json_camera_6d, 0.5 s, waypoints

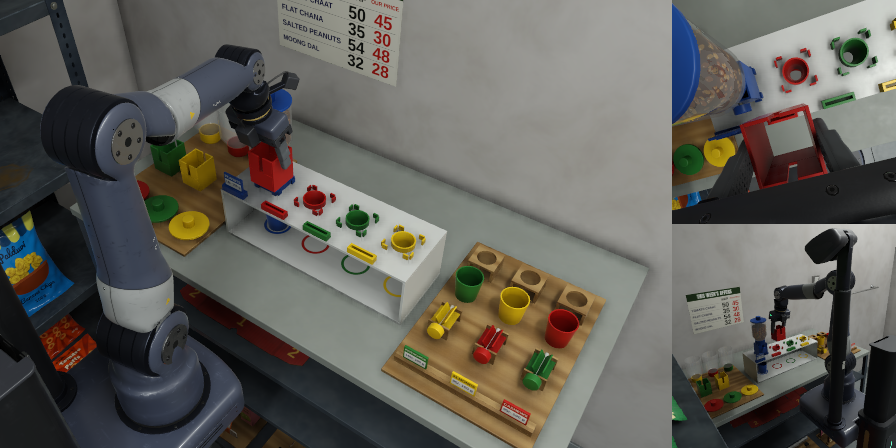R -125 -132 1228, 15 55 82, 82 40 -41, 59. Base. Camera 1053, 1 -72 -69
{"arm": {"position": [-0.125, -0.132, 1.228], "rotation": [0.558, -0.735, 0.385, 0.817, 0.402, -0.414], "gripper": 0.059}, "base": [0.000, 0.000, 0.000]}

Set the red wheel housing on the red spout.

{"arm": {"position": [-0.049, -0.111, 1.310], "rotation": [0.558, -0.736, 0.383, 0.815, 0.398, -0.422], "gripper": 0.053}, "base": [0.000, 0.000, 0.000]}
